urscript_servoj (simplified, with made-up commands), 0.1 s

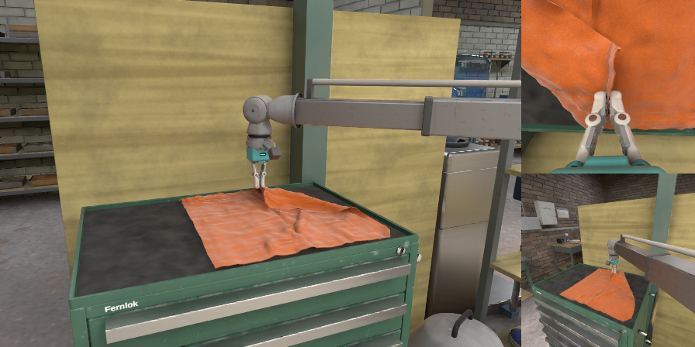R joints -34 256 262 0 -90 41, 881 556 1021, 1 0 -100, 12 99 0, 2. Torso joints 717. Camera 56 1113 1306, 80 -55 -25, -56 -83 0
servoj([-0.5914, 0.256, 0.262, -0.0075, -1.5630, 0.7073])
rq_move(249)
set_torso([0.717])

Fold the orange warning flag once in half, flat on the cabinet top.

servoj([-0.6286, 0.263, 0.269, -0.0072, -1.5571, 0.9802])
rq_move(253)
